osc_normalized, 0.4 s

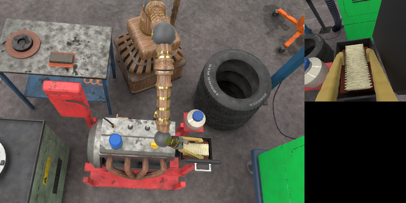R 177 1086 90, -71 35 -62, 44 90 1, 83. Camera 698 1239 1678, -22 -32 -92, -91 40 8

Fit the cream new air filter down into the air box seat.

[0.091, -0.056, 0.236, 0.000, 0.000, 0.000, -0.18]
